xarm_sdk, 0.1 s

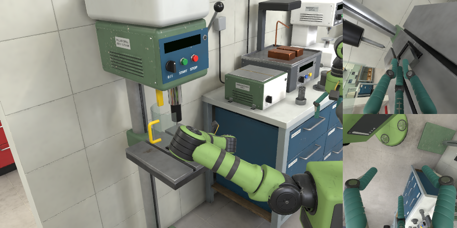R 287 0 251, 0 0 -100, 0 100 0, 102. L 490 493 54, 67 66 -33, 49 -73 -47, 15. Camera -647 438 727, 90 9 -43, 6 -100 -7
right.set_servo_cartesian([286.5, 0.1, 250.8, 179.9, -0.1, 180.0])
right.set_gripper_position(850)
left.set_servo_cartesian([490.3, 492.7, 54.3, -124.8, -55.0, -15.6])
left.set_gripper_position(122)

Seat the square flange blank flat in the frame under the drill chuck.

right.set_servo_cartesian([286.7, 0.3, 250.8, 179.9, 0.0, 180.0])
left.set_servo_cartesian([477.2, 479.2, 46.8, -132.2, -51.8, -9.7])
left.set_gripper_position(318)
